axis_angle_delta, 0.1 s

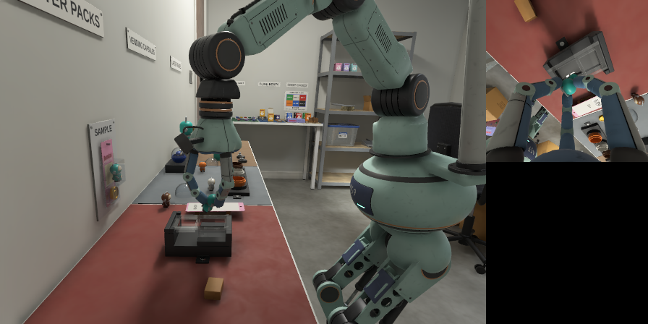R 490 323 103, 1 1 -100, 51 -86 0, 21, tips 0 -17 147, 17 10 146, -16 10 146. Base. Camera 460 822 295, -4 -97 -24, -100 4 3

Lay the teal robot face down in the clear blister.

position: 0.1 0.0 -1.0; rotation: 0.00 0.00 -1.00 1.0; gripper: 0.6; thumb: 0.0 0.3 -0.1; index: -0.4 -0.2 -0.2; middle: 0.4 -0.2 -0.2
